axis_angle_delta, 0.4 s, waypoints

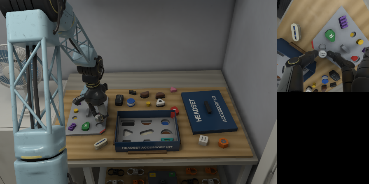R 622 -142 90, 3 2 -100, 89 46 3, 26, tips 0 -27 176, 30 126 155, 0 23 179, -30 126 155. Base. Camera -302 -151 943, 77 -15 -63, -22 -98 -3

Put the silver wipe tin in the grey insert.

position: 0.1 0.1 -2.2; rotation: -0.17 0.98 0.04 0.7; gripper: 1.1; thumb: 0.0 0.8 -0.2; index: 0.0 0.0 0.0; middle: 0.0 -1.1 -0.4; ring: 0.0 0.0 0.0
base: 0.0 0.0 0.0
